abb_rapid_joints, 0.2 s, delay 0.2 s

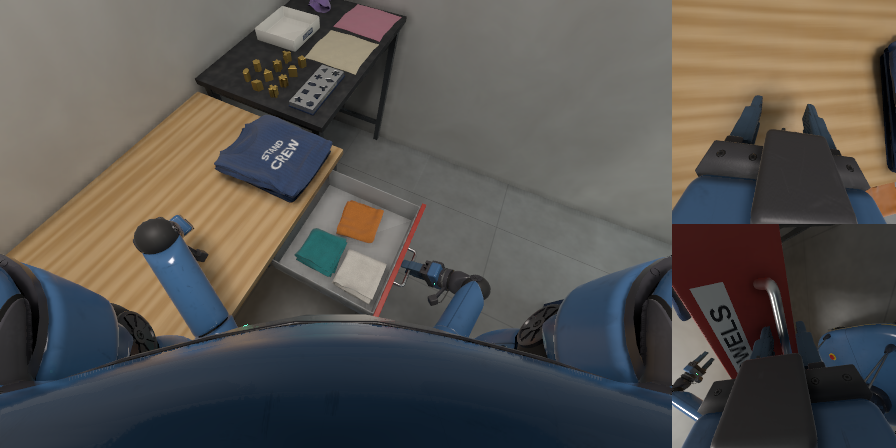R joints 45 -7 75 55 -88 -28, 373 -251 685, 45 70 -55, -25 -49 -83, 34. L joints 32 -9 130 -6 -86 15, 401 446 908, 42 39 -82, 73 -68 5, 59. Torso joints 662. Base. Head 0 63. Camera 93 0 1567, 46 0 -89, 0 -100 0
T_ROB_R: MoveAbsJ [45.1,-7.3,75.3,54.8,-87.7,-27.9], vmax, fine, tool0;
T_ROB_R: g_MoveTo 33.8;
T_ROB_L: MoveAbsJ [32.3,-9.5,130.1,-6.1,-86.2,14.5], vmax, fine, tool0;
T_ROB_L: g_MoveTo 59.3;
Set_torso [661.7];
Set_base [0.0,0.0,0.0];
Set_head [0.1,62.9];

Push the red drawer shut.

T_ROB_R: MoveAbsJ [45.2,-7.0,74.9,55.0,-87.8,-28.0], vmax, fine, tool0;
T_ROB_R: g_MoveTo 2.7;
Set_base [0.1,0.0,0.0];
